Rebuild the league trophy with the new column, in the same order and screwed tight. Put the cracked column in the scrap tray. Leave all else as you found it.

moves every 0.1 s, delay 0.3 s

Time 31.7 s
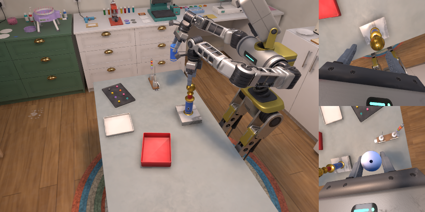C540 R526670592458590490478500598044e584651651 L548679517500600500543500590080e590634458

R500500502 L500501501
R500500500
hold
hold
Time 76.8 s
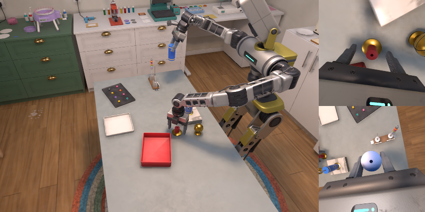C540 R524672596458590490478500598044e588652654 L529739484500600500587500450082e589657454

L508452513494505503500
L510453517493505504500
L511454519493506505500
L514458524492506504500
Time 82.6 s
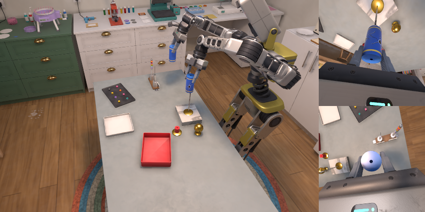C540 R527672588457590491478500598044e581652649 L543679512469590470568500427044e597614468

R517501448 L474524462
R517501448 L474525462
R517501448e477485458 L474524462
R516502448e481481456 L474524463
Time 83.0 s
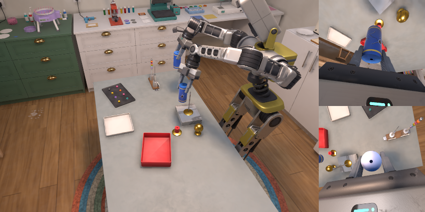C540 R532673569458590491479500598044e571651639 L533685499469590470569500427044e595618461

R516501448e485478455 L474525463
R517502449e488482453 L474525463
R516502451 L474524463
R514505458 L477522467
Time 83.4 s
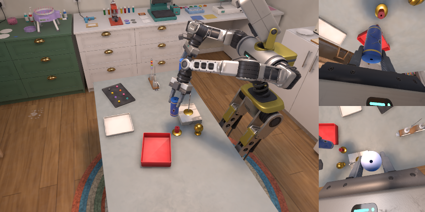C540 R539674544458590491479500598044e559643615 L520697481469590470569500427044e593630455

R511508467 L480519472
R507511479 L485513480
R503513489 L491508488
R501511496 L495503495
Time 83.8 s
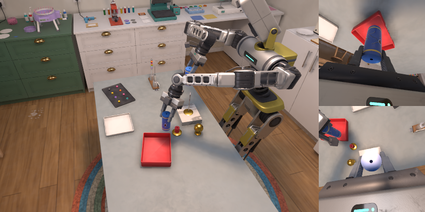C540 R545675524458590491479499598044e555640597 L509708465469590470569500427044e590640455

R501507499
R500504500
hold
hold
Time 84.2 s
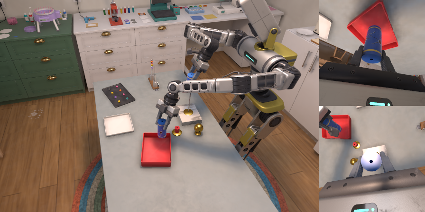C540 R547680519458590491479500598044e555642594 L505711461468590470569500427044e589643455

hold
R501500501
R502503501
R502505500
R501505500
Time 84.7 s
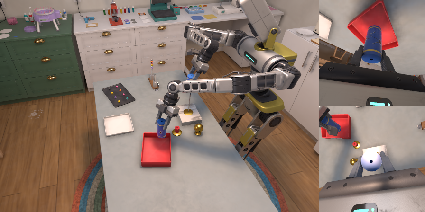C540 R547681519458590491478500598044e555642594 L505711461468590470569500427044e589643456

R501505500
R500505500
R500506500
R500506500
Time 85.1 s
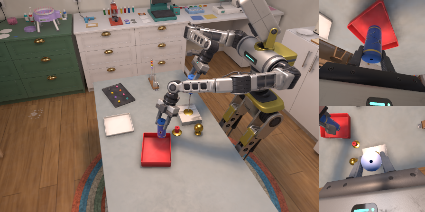C540 R547683520458590491478500598044e554643595 L505711461468590470569500427044e589643456

R500504500
R500502500
hold
hold
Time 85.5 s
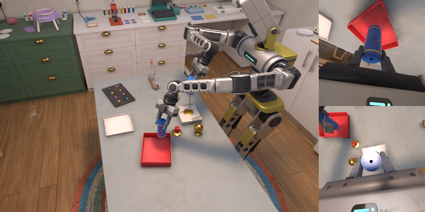C540 R547685520458590491478500598044e554645595 L505711461468590470569500427044e589643456

hold
R500504500 L500504500
R500509500 L500510500
R500518500 L500518500
R500525500 L500523500
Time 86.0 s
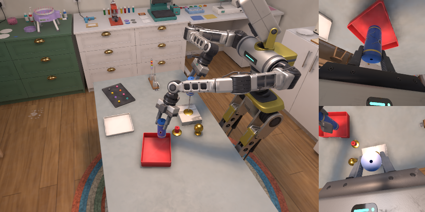C540 R547686520458590491478500598044e554645595 L505711461468590470569500427044e589643456

R500531500 L500527500
R500534500 L500527500
R500535500 L500522500
R500535500 L500515500
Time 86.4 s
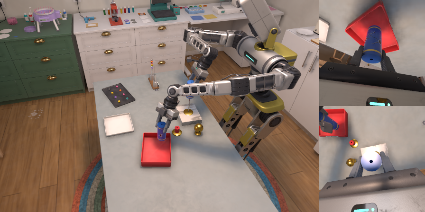C540 R547695520458590491478500598044e554650595 L505719461468590470569500427044e588649457

R500533500 L500509501
R500530500 L500505500
R500524500
R500518500
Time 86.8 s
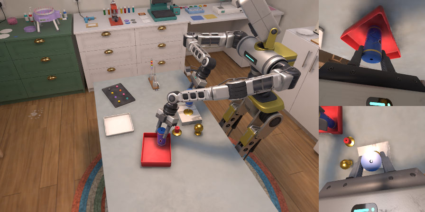C540 R547710520458590491479500598044e554658595 L505728461468590470569500427044e587653458

R500511500
R500506500
hold
hold
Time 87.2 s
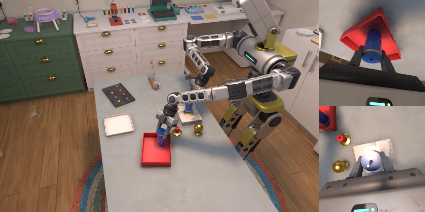C540 R547719520458590491478500598044e554662595 L505728461468590470569500427044e587653458

R500500500
hold
R500500500500500500532 L500501500500500500530
hold
hold
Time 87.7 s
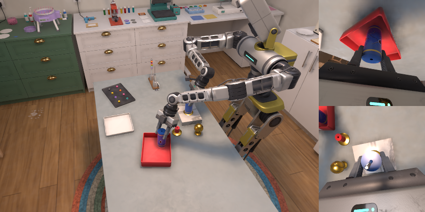C540 R547721520458590491478500598044e554663595 L505728461468590470569500427044e587653458

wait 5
R500499500 L500499500
R502495501 L502495502
R505490501 L504489504
R509481502 L507480506
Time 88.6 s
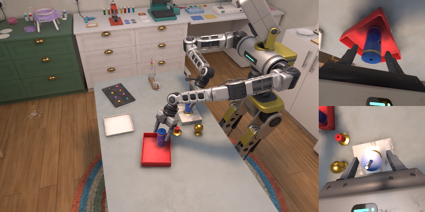C540 R547721520458590491478500598076e554663595 L505729461468590470569500427074e587654458

R512473504 L510473509500500499508
R512466507 L514474513502500498500
R509462511 L517482518504500496500
R502462518 L520498520507500493500
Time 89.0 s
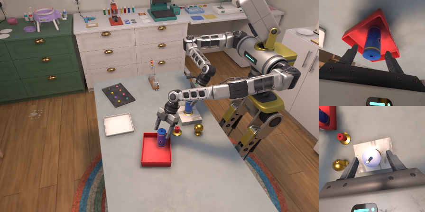C540 R550714520458590491478500598076e554659595 L507722463468590470568500427074e589647455

R494466525 L522512523509500490500
R487477532 L523523525511500488500
R482488538 L524528526513500487500
R479499542 L523528524512500488500
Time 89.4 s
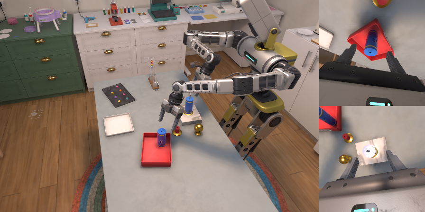C540 R553700525457590490478500598076e554652599 L514717469473593475568500427082e590643453

R478507545 L521524521510500489500e499513502
R477512547 L515517516508500492500
R477512548 L509510510505500495500
R478512547 L504505504
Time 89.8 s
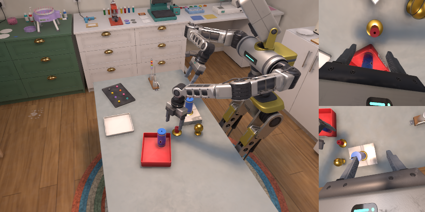C540 R545694543458590490478500598076e561651623 L526729481493600493568500427082e589651453

R478512546 L501501501501500499500
R479511543
R482509537 L500500500
R487507526
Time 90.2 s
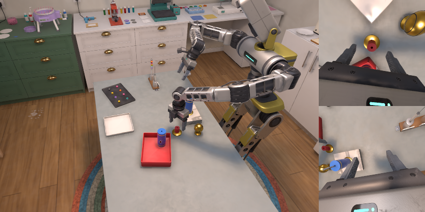C540 R537699561458590490478500598076e570654638 L529733484500600499568500427082e589653453

R492504516
R496502508
hold
hold
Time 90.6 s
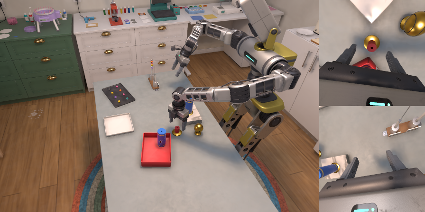C540 R530703577458590490478500598076e581655649 L529733484500600500568500427082e589653453

hold
L500505500
L500510500
L500518500
L500522500
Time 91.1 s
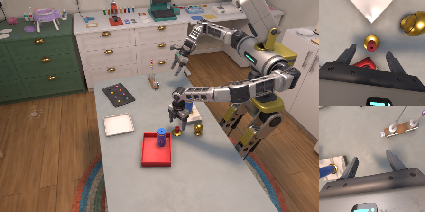C540 R529704579458590490478500598076e583655650 L529733484500600500568500427082e589653453

L500523500
L500520500
L500515500
L500509500
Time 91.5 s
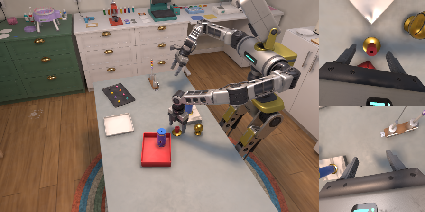C540 R529704579458590491478500598076e582655650 L529740485500600500568500427082e589657454

hold
L500501500
L500500500500500500474
hold
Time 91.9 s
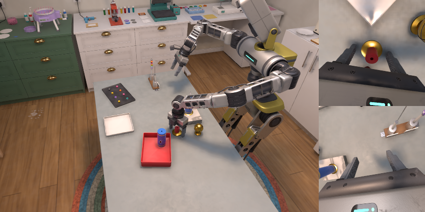C540 R529704579458590491478500598076e582655650 L529746484500600500568500427082e588662456

hold
hold
L500500500500500500460
L500500500500500500460
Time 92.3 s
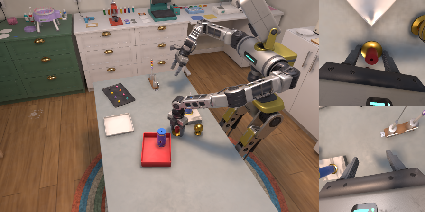C540 R529704579458590491478500598076e582655650 L529747485500600500568500427056e588662456

L500499500500500500490
L500497500500500500490
L499493500500500500490
L500488500
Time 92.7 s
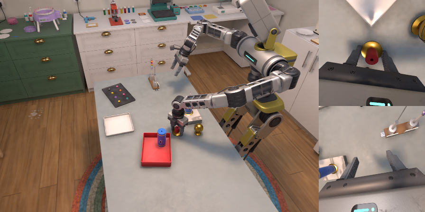C540 R529704579458590491478500598076e582655650 L529747485500600500568500427055e588662456

L500483500
L500481500
L500481500
L500486500
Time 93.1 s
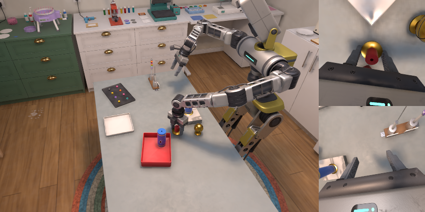C540 R529704579458590491478500598076e582655650 L529744484500600500568500427055e589660455

L500491500
hold
L500499500
hold
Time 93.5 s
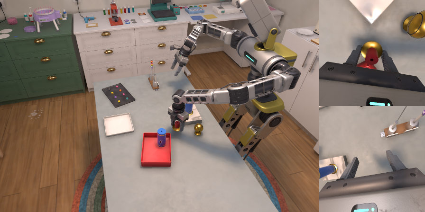C540 R529704579458590491478500598076e582655650 L529736484500600500568500427055e589655453

hold
L501495502
L502489505
L504479508
L506471511
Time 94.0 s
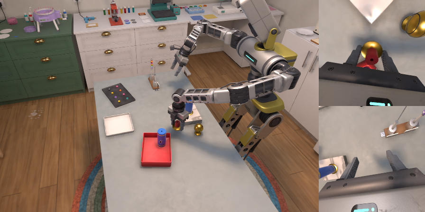C540 R529704579458590491478500598076e582655650 L529735484500600500568500427055e589655453

L507464513
L509461516
L510461518
L511463520
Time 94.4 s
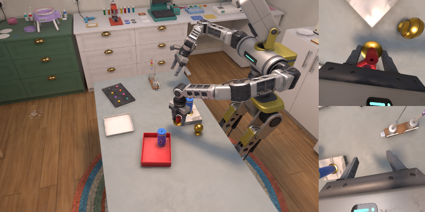C540 R529704579458590491478500598076e582655650 L531727488500600500568500427055e590649452

L512465523
L513466526
L514467527
L515470527e502478511
